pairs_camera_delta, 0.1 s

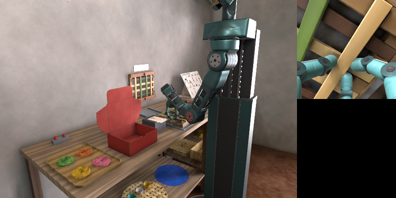R 181 137 1362, 8 94 32, -63 29 -72, 20, tips 0 -24 152, 13 8 149, -13 8 150. Base. Camera 492, -3 -97 -23

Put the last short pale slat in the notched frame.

position x=+0 y=+0 z=+0 grip=-2 thumb thumb_x=+0 thumb_y=+3 thumb_z=-1 index index_x=+3 index_y=+2 index_z=+1 middle middle_x=-3 middle_y=+2 middle_z=+1 | base forward=+0 left=+0 turn_left=+0.0
